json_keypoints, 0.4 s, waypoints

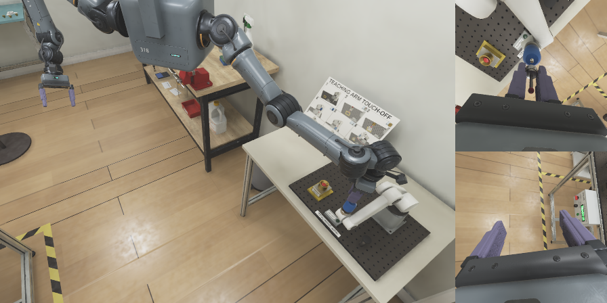R 276 -445 1090, 61 34 -72, 76 -51 40, 94. L 325 804 1044, 0 0 -100, 99 -16 0, 21. Base. Camera 886 517 1752, -65 -19 -74, -31 95 2
{"right": {"points": [203.3, -485.3, 1176.8, 232.6, -415.4, 1067.7, 319.3, -474.0, 1113.1]}, "left": {"points": [325.3, 803.8, 1164.3, 345.5, 801.0, 1044.3, 305.3, 807.7, 1044.3]}, "base": [0.0, 0.0, 0.000]}

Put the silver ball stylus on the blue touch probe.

{"right": {"points": [203.1, -485.2, 1176.8, 232.5, -415.2, 1067.7, 319.1, -473.9, 1113.0]}, "left": {"points": [325.7, 806.9, 1163.0, 339.5, 805.2, 1043.1, 312.1, 809.8, 1043.0]}}
